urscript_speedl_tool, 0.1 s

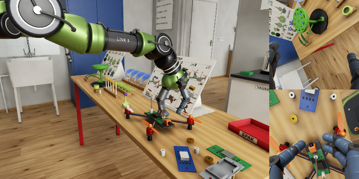R 134 255 608, -3 100 -1, -98 -3 -21, 33, tips 0 -25 145, 12 24 147, -12 24 147. L -389 83 1200, 21 70 68, -21 72 -66, 126, tips 0 75 145, 12 -74 147, -12 -74 147. Base. Camera 1148, 0 27 96, 100 1 0

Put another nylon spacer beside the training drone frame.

speedl(in_tool([-0.136, -0.022, -0.066, -0.07, 0.01, -0.33]), a=5) # right
rq_move(190) # right
set_thumb([0.000, 0.000, 0.000]) # right
set_index([0.000, 0.000, 0.000]) # right
set_middle([0.000, 0.000, 0.000]) # right
speedl(in_tool([0.000, 0.000, 0.000, 0.00, 0.00, 0.00]), a=5) # left
rq_move(0) # left
set_thumb([0.000, 0.000, 0.000]) # left
set_index([0.000, 0.000, 0.000]) # left
set_middle([0.000, 0.000, 0.000]) # left
set_base([0.000, 0.000, 0.00])
